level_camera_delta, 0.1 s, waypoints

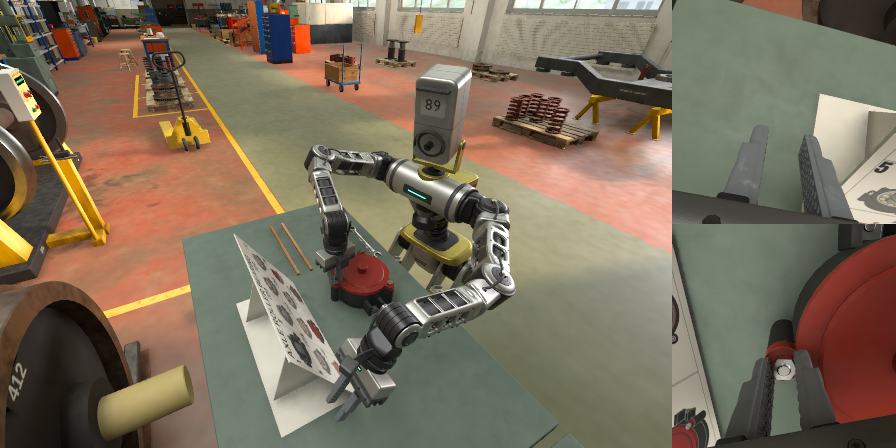R 1 686 682, 0 100 0, 80 0 60, 18. L 5 625 284, -50 82 -27, -47 0 88, 26. Base. Camera 774, 0 58 82, 100 0 0

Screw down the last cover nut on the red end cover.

R500499500500487500510 L500499500500501500500 B500500500
